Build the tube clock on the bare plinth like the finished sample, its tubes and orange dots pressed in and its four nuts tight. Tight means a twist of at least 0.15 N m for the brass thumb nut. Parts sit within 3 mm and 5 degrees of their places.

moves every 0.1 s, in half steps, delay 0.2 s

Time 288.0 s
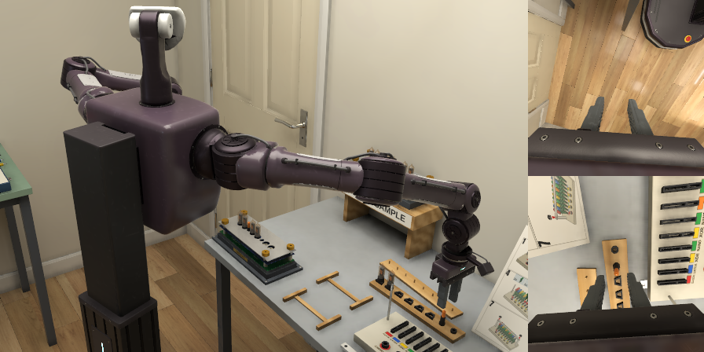C525 R615713528500600501418500443033e556612494 L422695684500600500438500422036e360602653

R497498501
hold
R496498501
hold
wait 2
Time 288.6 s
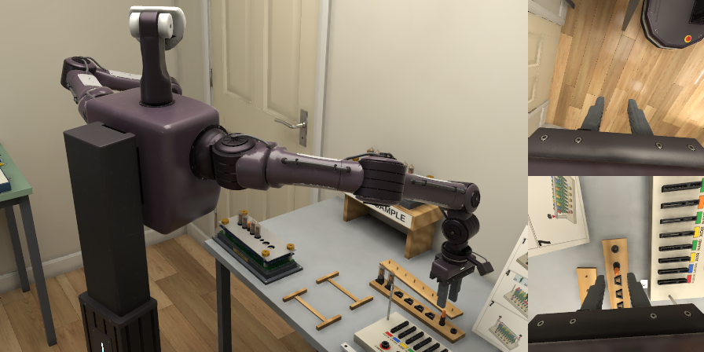C525 R615713529500600501418500443033e556612494 L422695685500600500438500422036e360602653

R496512499
R496528499
R496538501
R496540501
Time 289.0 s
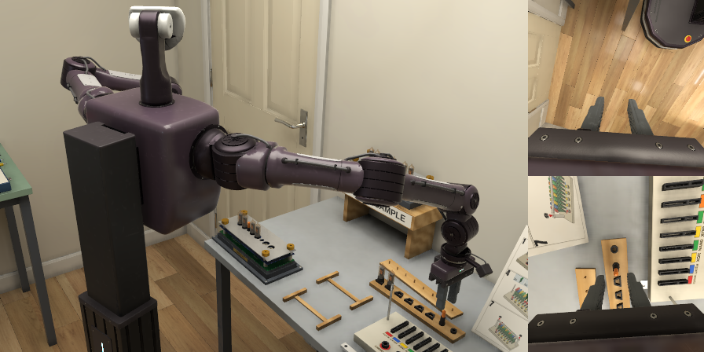C525 R615715529500600500418500443033e556613494 L422695685500600500438500422036e360602653

R498536499498500499500
R498528499
R497516501
R498504499
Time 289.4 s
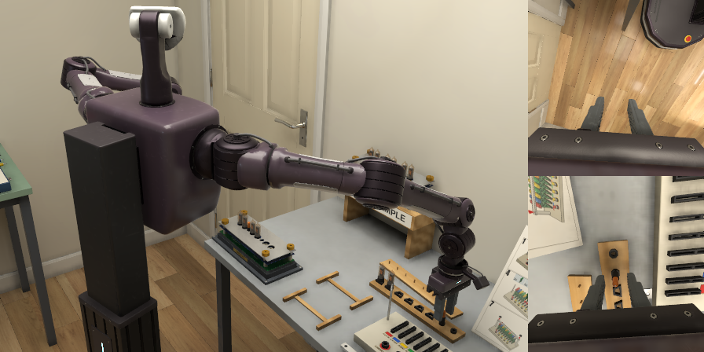C525 R615724529500600500418500443033e557616498 L422695685500600500438500422036e360602653

hold
hold
R498498499500500500466
hold
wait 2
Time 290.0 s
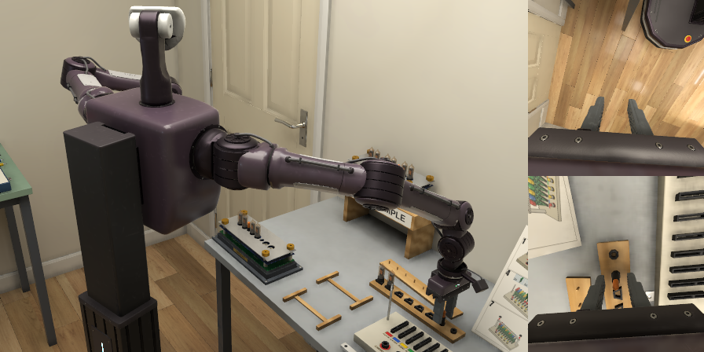C525 R615725529500600500418500443033e558617499 L422695684500600500438500422036e360602653

hold
hold
hold
hold
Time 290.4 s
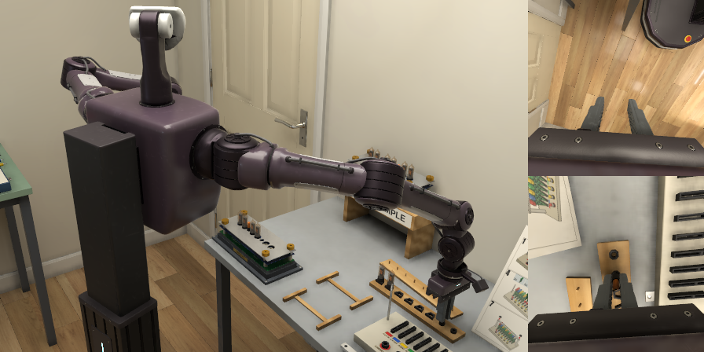C525 R615725529500600500418500443010e558617499 L422695685500600500438500422036e360602653

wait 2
R496484499
R494470500
R482460509
R465456522
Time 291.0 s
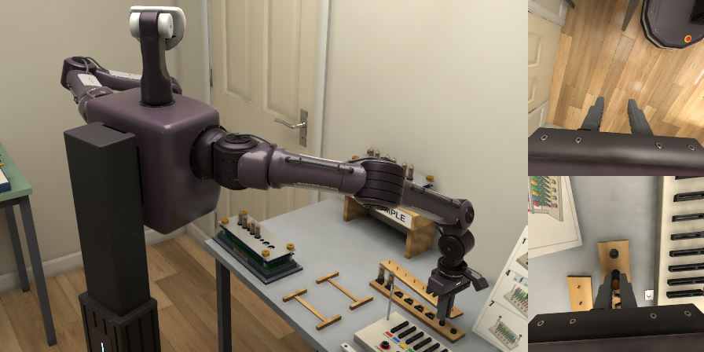C525 R615723529500600500418500443010e558616498 L422695685500600500438500422036e360602653

R440462541
R421472554
R414476560
R412480561
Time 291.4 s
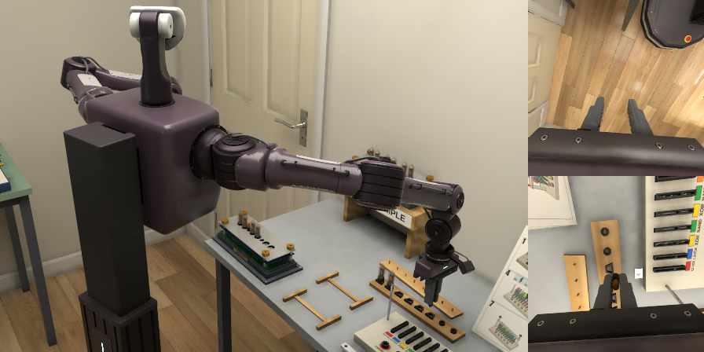C525 R605715536500600500418500443010e556613492 L422695684500600500438500422036e360602653

R413482559e501492503
R413482559e506490513
R414482560e509490518
R414482560
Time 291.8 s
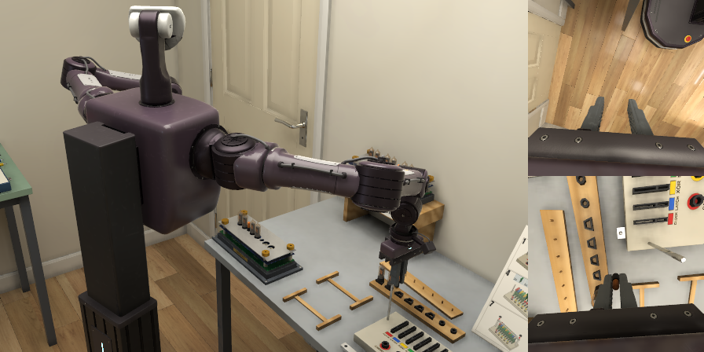C525 R586711549501600500418500443010e554612489 L422695685500600500438500422036e360602653

R413482559
R413482559
R413482559
R414482560
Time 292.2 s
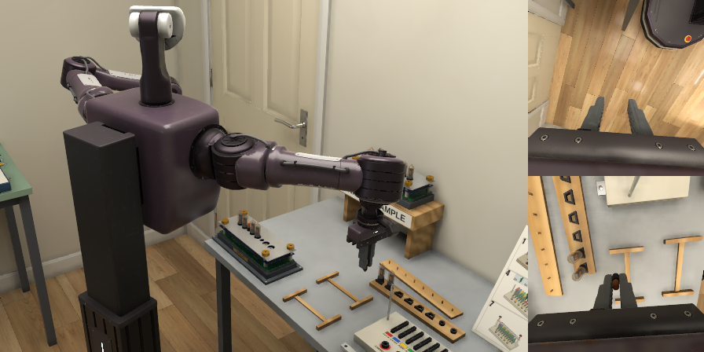C525 R567707562500600499418500443010e556611494 L422695685500600500438500422036e360602653

R413482559e514488570
R413482559e511486575 Le505502504
R414482560e506488582
R413482559e502482587 Le506500502
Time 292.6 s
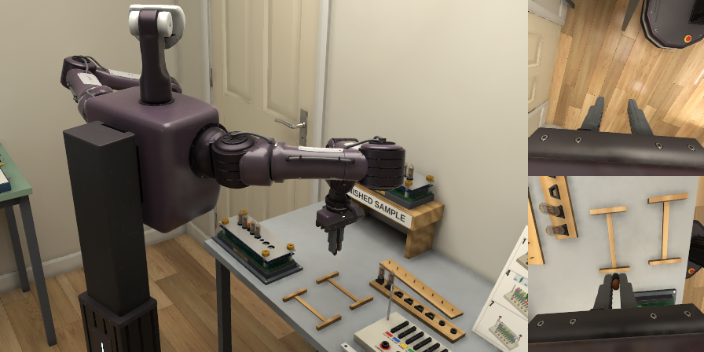C525 R548703576500600499418500443010e559609506 L422695685500600500438500422036e360601653

R414480560e496474594
R414482560e488470599
R415484558e479468599
R415482558e472476596
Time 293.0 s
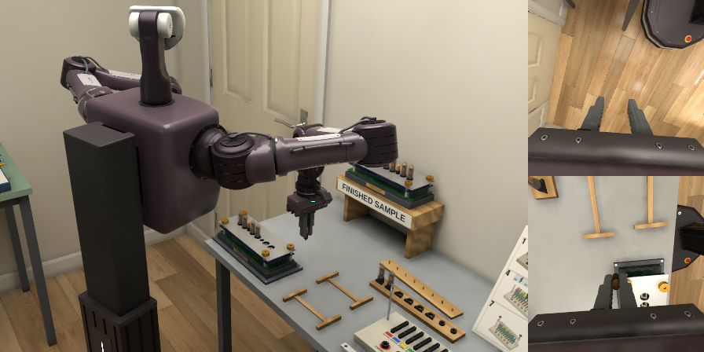C525 R528700589500600499418500443010e559605526 L422695685500600500438500422036e360602653

R414484560502498501500e461476597
R416492554e454476592
R435520542
R459552526
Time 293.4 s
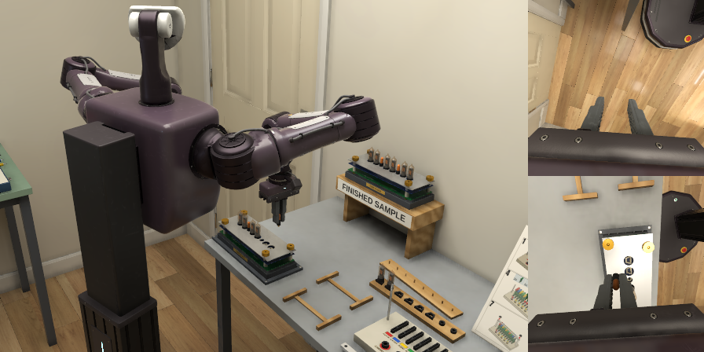C525 R509696603500600500418500442010e553599548 L422695685500600500438500422036e360602653

R482564511
R497560501
R501534498
R501510496
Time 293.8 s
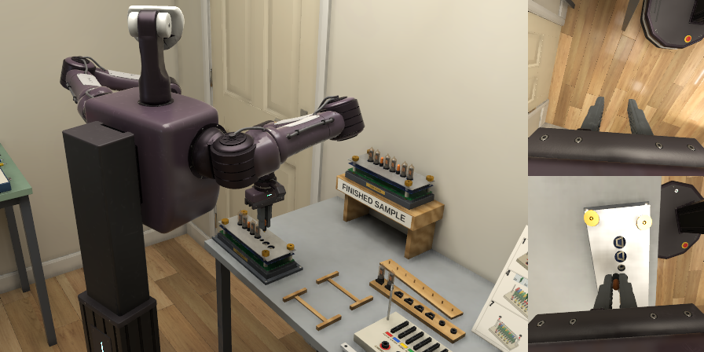C525 R501707608500600500418500442010e546603560 L422695685500600500438500422036e360602653

hold
hold
hold
hold
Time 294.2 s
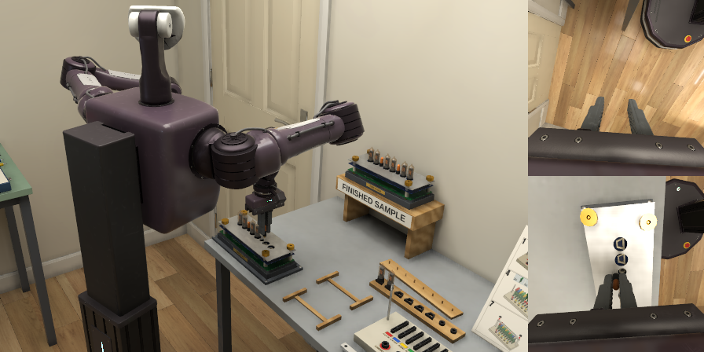C525 R501710608500600500418500442010e546606561 L422695685500600500438500422036e360602653

R501498496
R504498495
hold
hold
hold
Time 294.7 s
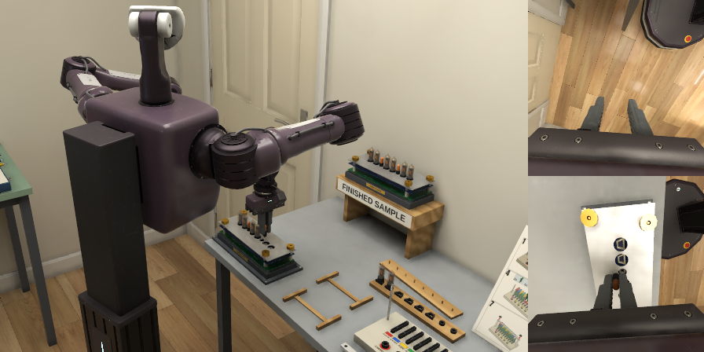C525 R502710608500600500418500442010e547606561 L422695685500600500438500422036e360602653

R494500494
R491500490
R489502488
R491504489
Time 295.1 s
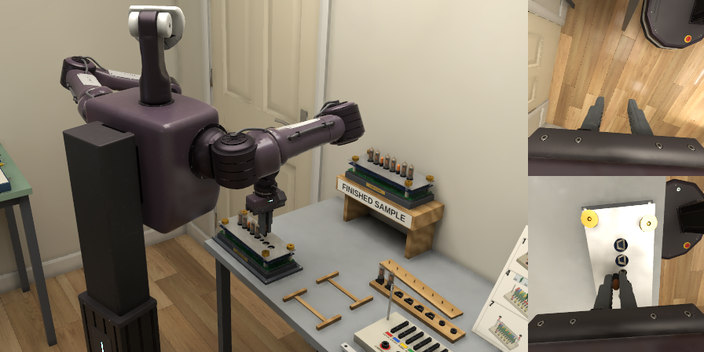C525 R501710608500600500418500442010e547606561 L422695685500600500438500422036e360602653

R496506492
R499506497
R501508498
R501508498
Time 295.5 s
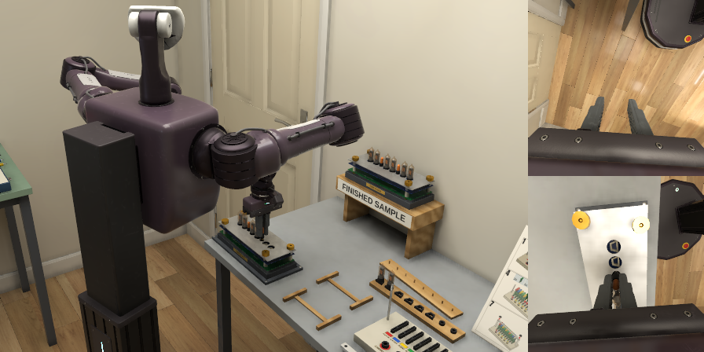C525 R500711606500600500418500442010e546607561 L422695685500600500438500422036e360602653

R501506498
R499506497
R499506496
R499506496
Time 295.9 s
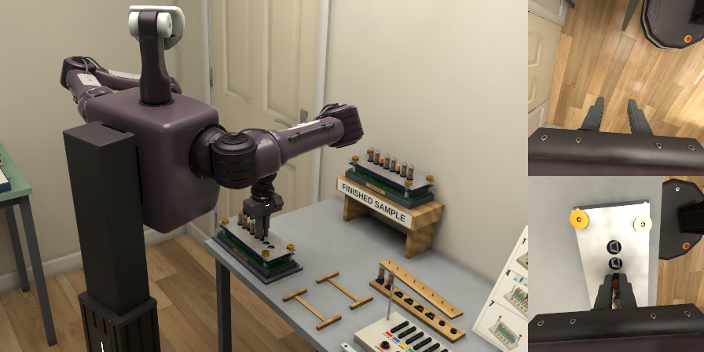C525 R500713607500600500418500442010e546608561 L422695685500600500438500422036e360602653

hold
hold
R501504496
R502502494
R501502496
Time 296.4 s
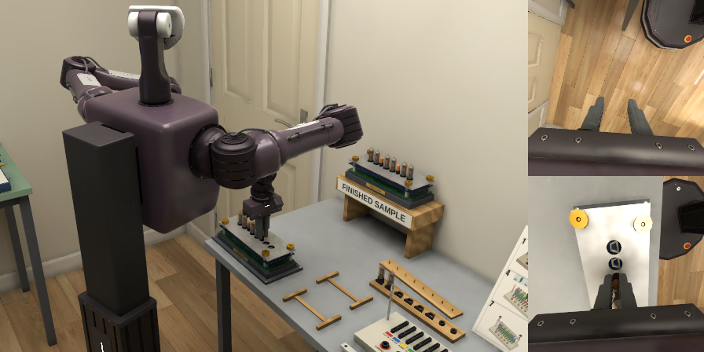C525 R500713607500600500418500442010e546608561 L422695685500600500438500422036e360602653

hold
R501502498
R498502499
R497502497
hold
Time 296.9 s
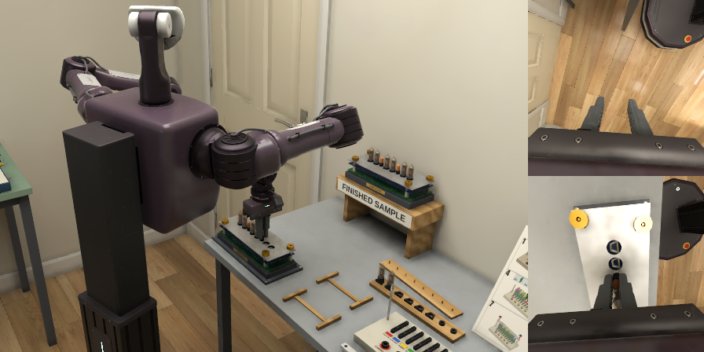C525 R500713607500600500418500442010e546608561 L422695685500600500438500422036e360602653

R499502496
R500500494
R503498492
hold
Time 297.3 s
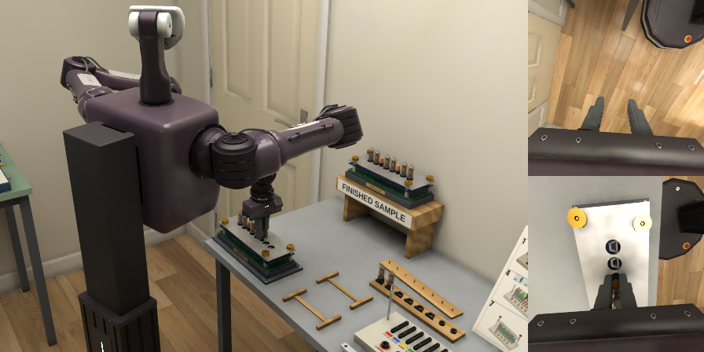C525 R499714607500600500418500442010e546609562 L422695685500600500438500422036e360602653

R502500494
R501502496
hold
hold
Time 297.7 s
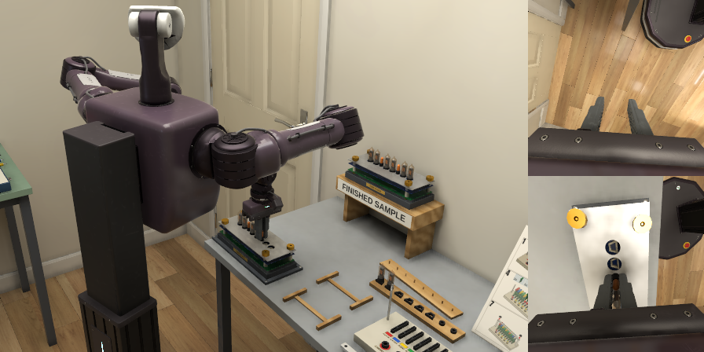C525 R499714606500600501418500442010e546609561 L422695685500600500438500422036e360602653

hold
R501506496
R501512496
R501514496
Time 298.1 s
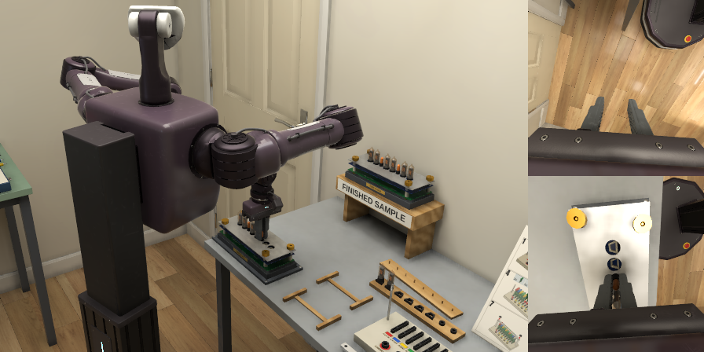C525 R499714606500600500418500442010e546609561 L422695685500600500438500422036e360602653

R501520496
hold
R501518496
R501506496
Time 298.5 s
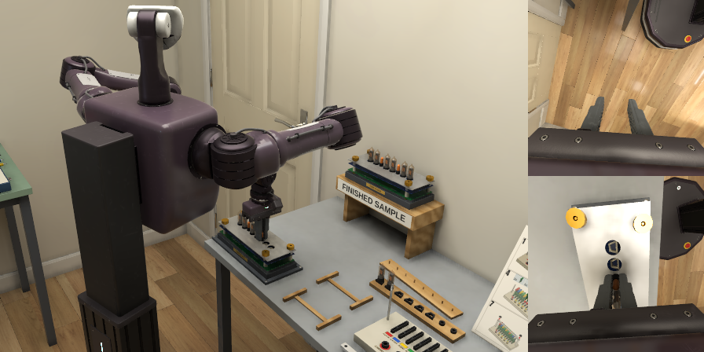C525 R499715607500600501418500442010e546610562 L422695684500600500438500422036e360602653

R501496496
R501494496
hold
hold
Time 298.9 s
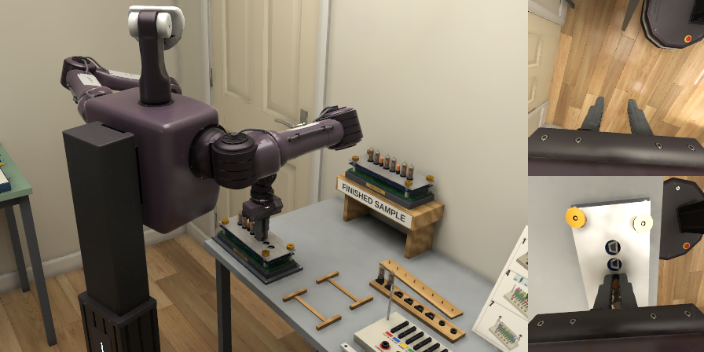C525 R499715607500600500418500442010e546610562 L422696685500600500438500422036e361602653

hold
hold
R501496496500500500524
R501498496
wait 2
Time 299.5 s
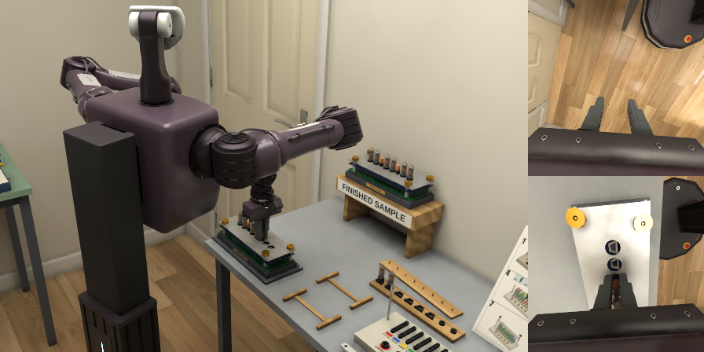C525 R499715607500600500418500442010e546610561 L422695685500600500438500422036e360602653

hold
hold
hold
hold
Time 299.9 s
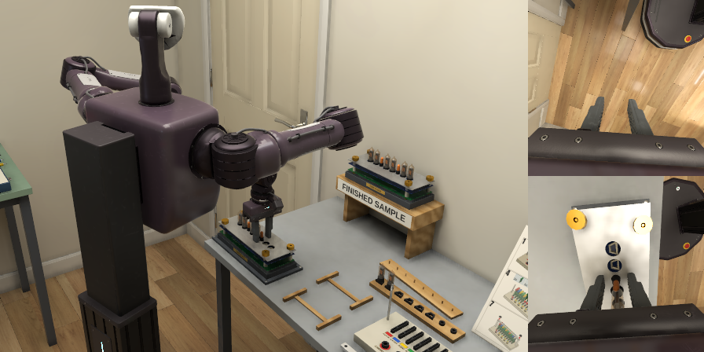C525 R499715606500600500418500442034e546610561 L422695685500600500438500422036e360602653

hold
hold
hold
R499500497
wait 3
R499472496
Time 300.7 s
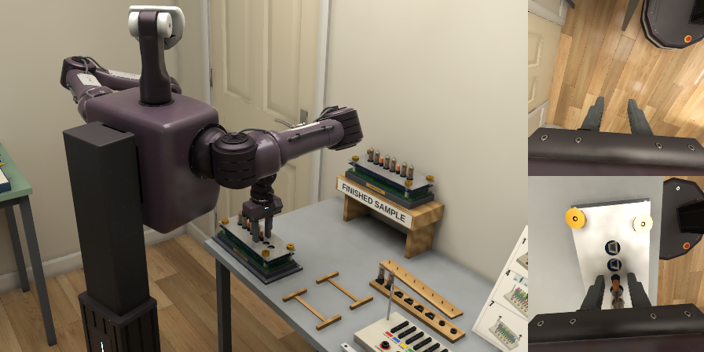C525 R499715606500600500418500442034e546610562 L422695685500600500438500422036e360602653

R504446495
R520432490
R539434479
R566460467
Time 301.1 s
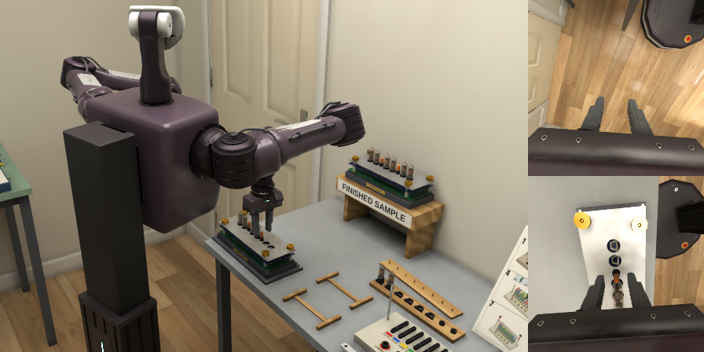C525 R500707606500600500418500442034e547607560 L422695685500600500438500422036e360602653

R586488457e531484428
R594504453
R594506453
R594508453
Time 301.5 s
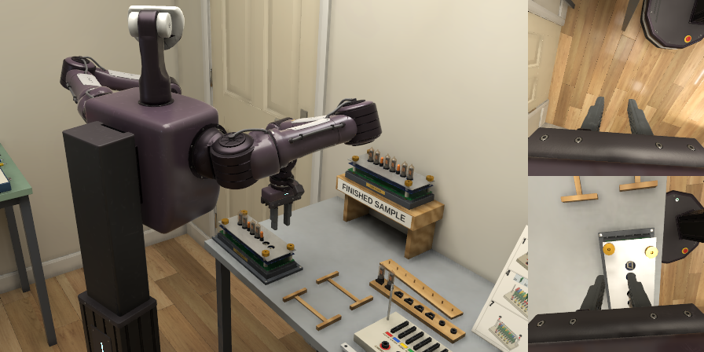C525 R516700599500600500418500442034e554601546 L422695685500600500438500422036e360602653

R593508455
R593508455e508502437
R594508453498502499500e505498442
R594508453e502502450
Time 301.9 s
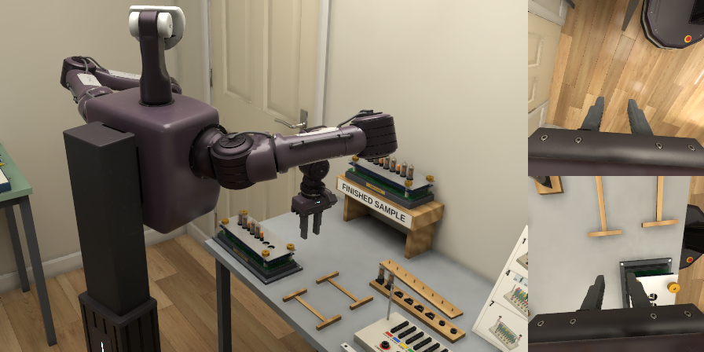C525 R536702590499600500418500442034e559602528 L422695685500600500438500422036e360602653

R593506455
R593506455501500498500
R593508455
R593508455e498516468
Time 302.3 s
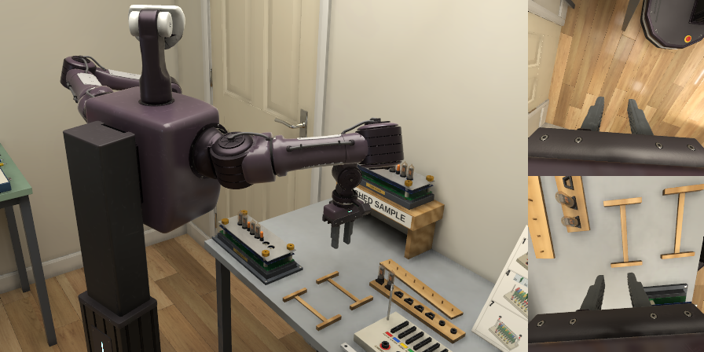C525 R558704580499600500418499443034e559602515 L422695685500600500438500422036e360601653

R591508455e499518478
R591512455e499512489
R585516459
R558526471
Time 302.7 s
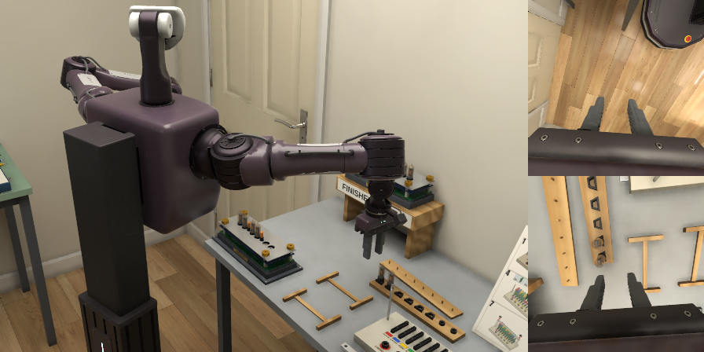C525 R578706571500600500418500443034e559605507 L422695685500600500438500422036e360602653

R528534486e504524514
R508522494e502520511
R499506497
hold
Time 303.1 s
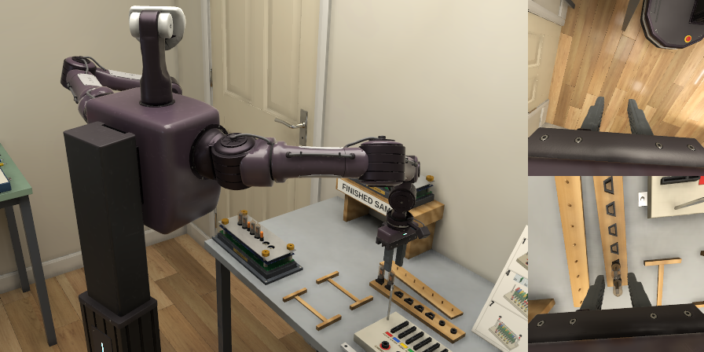C525 R590713565499600500418499443034e559608507 L422695685500600500438500422036e360602653

hold
hold
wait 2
R497498501
hold
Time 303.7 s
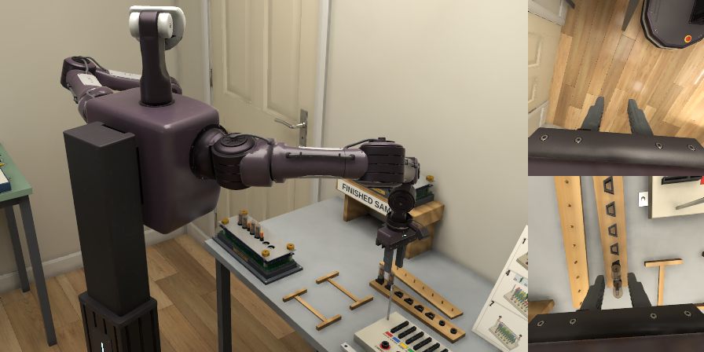C525 R590713565500600500418500443034e559609506 L422695685500600500438500422036e360602653

hold
hold
R498514499
R498528499
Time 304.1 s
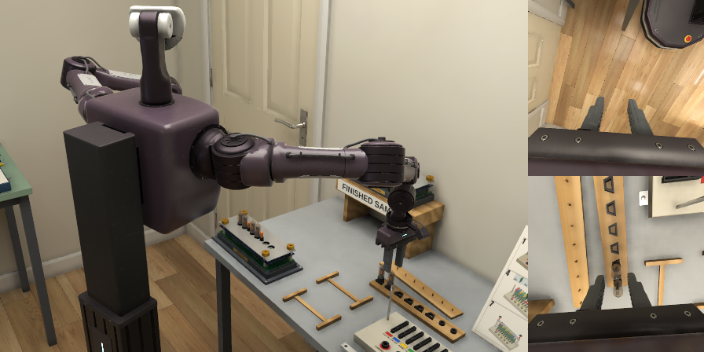C525 R589713566500600500418500443034e559609507 L422695685500600500438500422036e360602653

R496536499
R497536501
R498534499
R499528497
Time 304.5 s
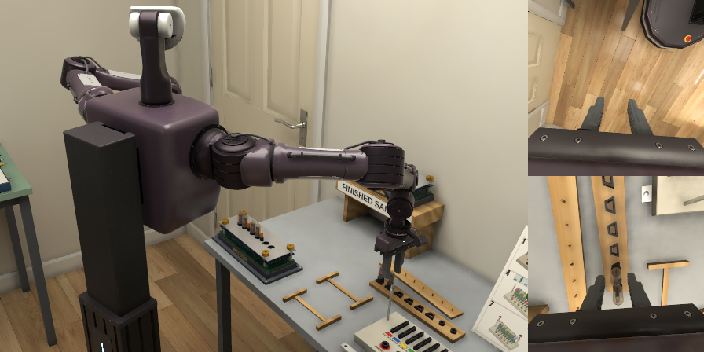C525 R589719566500600500418500443034e560611509 L422695685500600500438500422036e360602653

R499516497
R498506499
hold
hold
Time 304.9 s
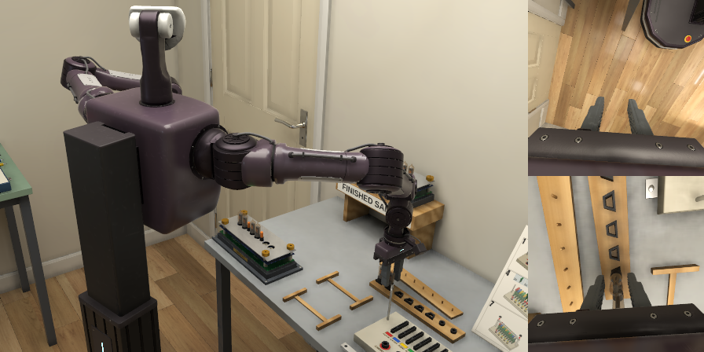C525 R589724566500600500418500443034e560614511 L422695685500600500438500422036e360602653

R499498497500500500474
hold
hold
hold
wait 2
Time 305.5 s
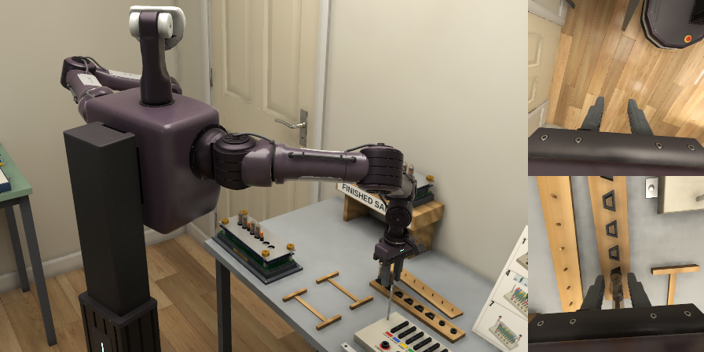C525 R589725566500600500418500443034e560614511 L422695685500600500438500422036e360602653

hold
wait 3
R498484499
R498468499
R499454497
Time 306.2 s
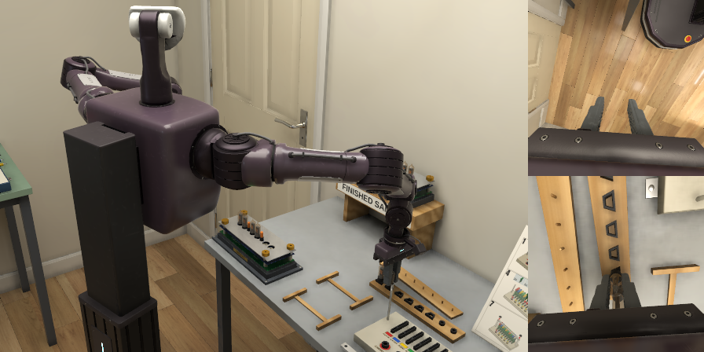C525 R589725566500600500418500443017e560614511 L422695685500600500438500422036e360602653

R496440499
R488422504
R472416509e496470486
R444434523e498476499
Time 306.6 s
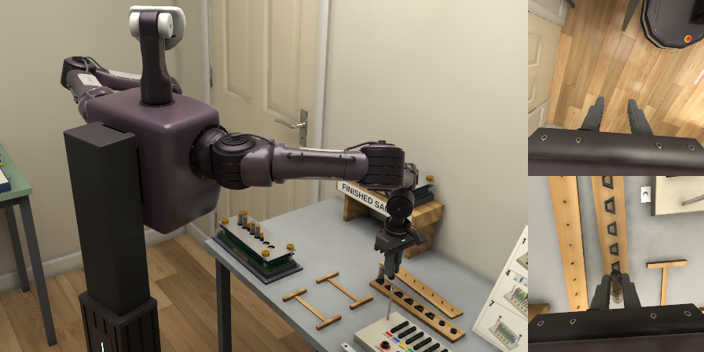C525 R589715566500600500418500443017e559611507 L422695685500600500438500422036e360602653

R419460534e501486511
R408482541e503492522
R406492542e504496531
R404496541e505498542
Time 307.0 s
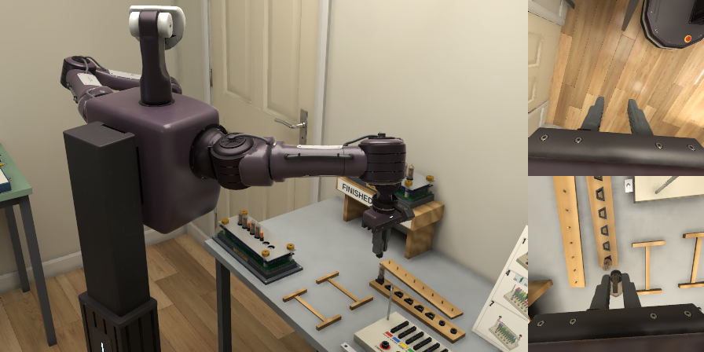C525 R578701571500600500418500443017e559606505 L422695684500600500438500422036e360602653

R404498541e505498548
R404496541e503494554
R404496541
R406496540
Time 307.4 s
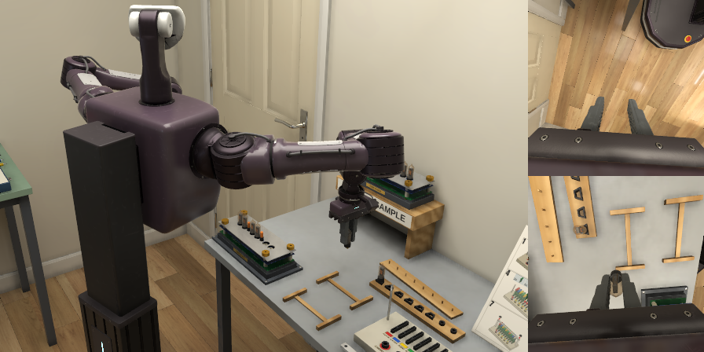C525 R557700581500600499418500443017e560605512 L422695685500600500438500422036e360601653

R404496540
R406496542e490494581
R406496542e484478585
R406496540e477484587
